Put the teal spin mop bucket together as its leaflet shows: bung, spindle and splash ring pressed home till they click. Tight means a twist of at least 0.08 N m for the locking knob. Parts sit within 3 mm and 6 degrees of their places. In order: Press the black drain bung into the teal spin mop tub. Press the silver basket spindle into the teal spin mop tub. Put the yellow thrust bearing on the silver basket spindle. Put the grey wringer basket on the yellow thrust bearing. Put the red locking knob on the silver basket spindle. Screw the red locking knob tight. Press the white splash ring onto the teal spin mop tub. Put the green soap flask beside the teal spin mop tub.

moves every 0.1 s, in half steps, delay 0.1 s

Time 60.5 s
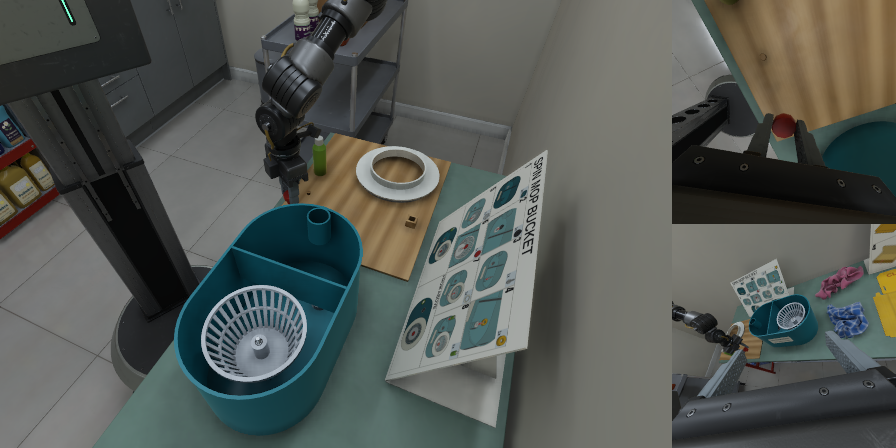C547 R388563316583555504485530406110e276548296 L475658416500600500553500415030e515556450

L498452488500478500500
L499428476500468500500
L497418464500462500500e503440470
L498416452500460500500e497436458
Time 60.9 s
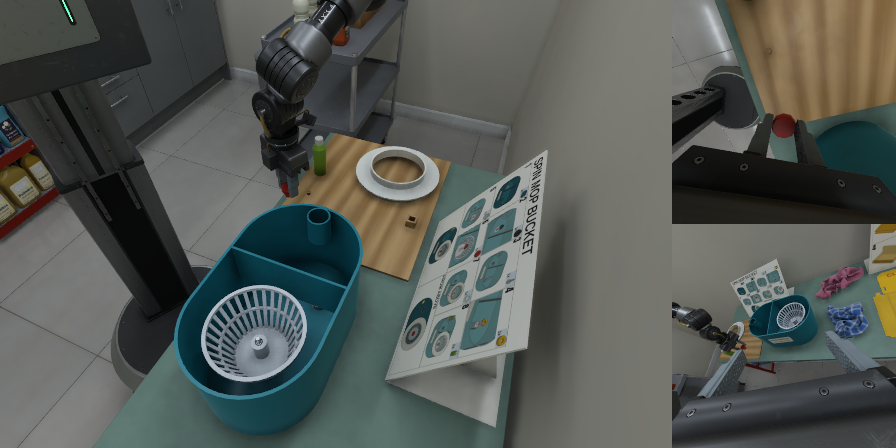C547 R388562316583555504485530406110e276548296 L475646412500600500568500427030e515548447

L498418444500458500500e494436454
L498424436502458500500e492440450
L498428432502458500500e490442450
L497436426500458500500e484450445
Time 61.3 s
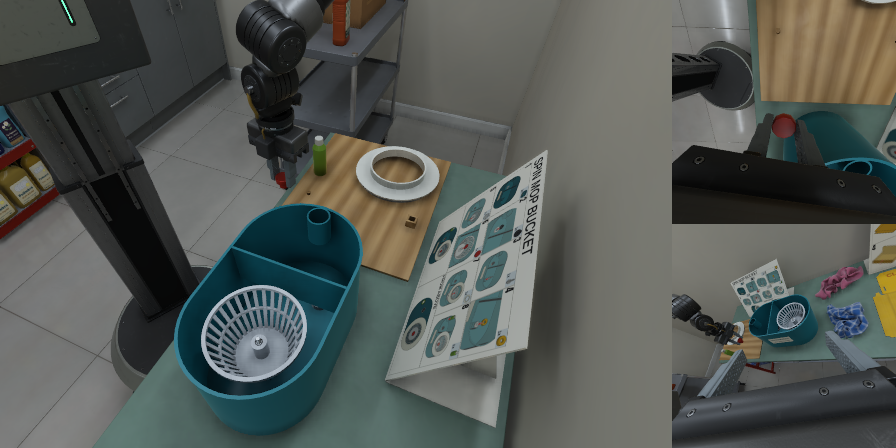C547 R388563316583555504485530406110e276548296 L475630400500600500586500449030e514536438

L495442422500458500500e480454441
L495452416500460500500e478462439
L495458410500460500500e470454433
L495468408500458500500e464458429
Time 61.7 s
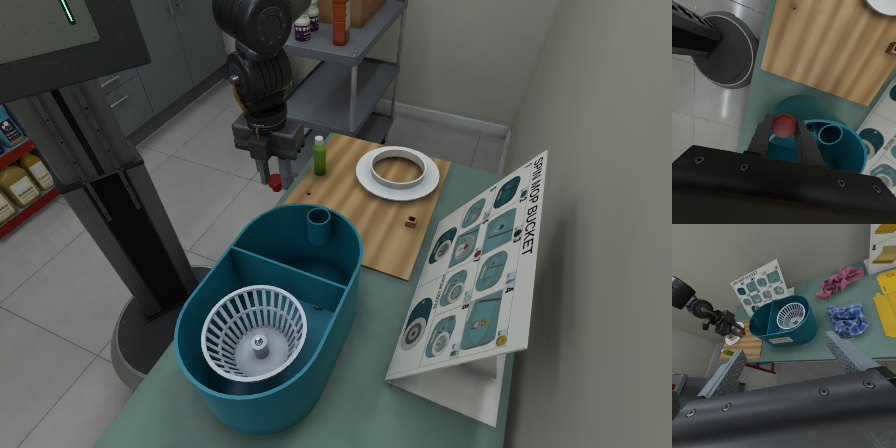C547 R388562316583555504485530406110e276548296 L474621386500600501596500472030e511529429

L497472406498458500500e464462435
L495480404498458500500e464486433
L497486402498460500500e462496433
L495492402500460500500
